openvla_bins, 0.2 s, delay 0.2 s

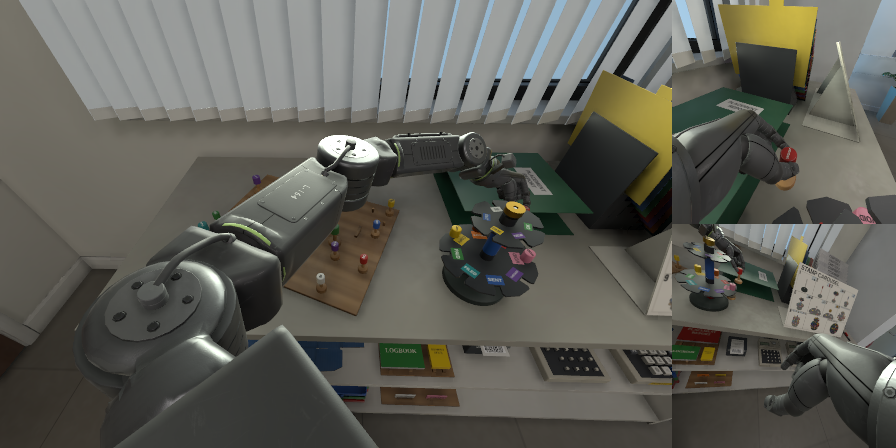R 476 295 200, -22 58 79, 56 -58 58, 26, tips 13 13 104, 13 66 106, 5 37 62, -8 34 56, -18 33 50. L 420 -33 624, 44 89 10, -79 44 -44, 8, tips 12 -25 105, 13 -54 106, 5 -37 56, -8 -35 50, -18 -34 45. Base. Head 49 45. Camera 554, 0 -71 -70

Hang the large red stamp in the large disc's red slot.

128 128 128 128 128 128 80 128 128 128 128 128 128 128 128 128 128 128 128 128 128 128 126 131 128 128 128 128 0 128 128 128 128 128 128 128 128 128 128 128 128 128 128 128 128 128 128 128 128
